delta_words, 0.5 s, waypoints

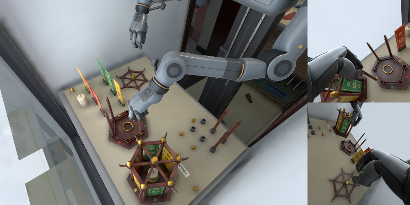R -48 481 742, 1 100 0, -40 0 -92, 30, tips 17 24 124, 26 70 124, 6 69 124, -13 40 67. L -34 513 337, -3 100 0, 84 3 55, 1, tips 17 -37 123, 24 -54 125, 6 -56 124, -14 -42 57. Base. Camera 748, 3 79 61, 100 -4 0

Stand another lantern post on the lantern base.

R right 0 tipaway 0 open 1t500500500i500500500m500500500r500500500 L left 55 down 10 near 19 tipaway 0 close 1t502486495i500506497m500507497r500501500 B500500500
